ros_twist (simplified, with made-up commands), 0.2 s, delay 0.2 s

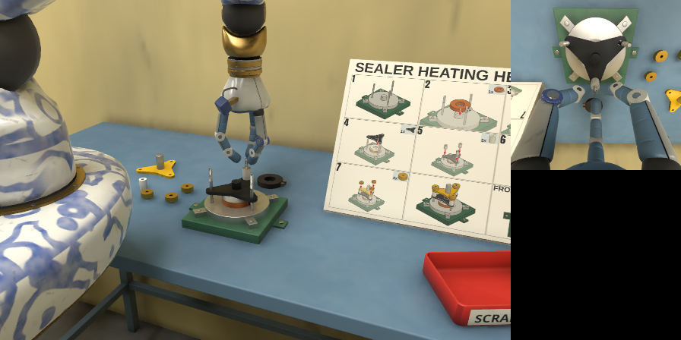R 424 -147 108, 0 0 -100, 49 87 0, 18, tips 0 -17 146, 15 8 146, -15 9 146. Base. Camera -280 -458 404, 85 35 -39, 38 -92 0

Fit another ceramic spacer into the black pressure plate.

twist: {linear: {x: -0.010, y: 0.183, z: -0.043}, angular: {x: 0.02, y: 0.02, z: 0.00}}
gripper: {position: 0.018}
thumb: {thumb_x: 0.000, thumb_y: 0.000, thumb_z: 0.000}
index: {index_x: 0.000, index_y: 0.000, index_z: 0.000}
middle: {middle_x: 0.000, middle_y: 0.000, middle_z: 0.000}
cmd_vel: {linear: {x: 0.000, y: 0.000}, angular: {z: 0.00}}
